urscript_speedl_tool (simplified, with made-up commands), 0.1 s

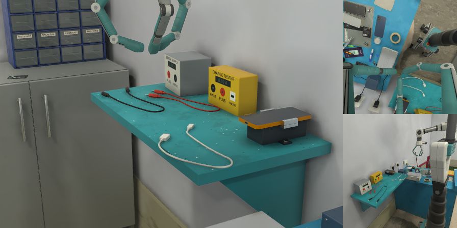R -32 146 674, 0 100 0, -31 0 95, 18, tips 0 -15 167, 13 8 168, -13 8 168. Camera 375, 0 31 95, 100 1 0

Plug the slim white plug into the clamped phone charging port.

speedl(in_tool([0.002, 0.001, 0.090, 0.00, 0.00, 0.00]), a=5)
rq_move(229)
set_thumb([0.000, 0.000, 0.000])
set_index([0.000, 0.000, 0.000])
set_middle([0.000, 0.000, 0.000])
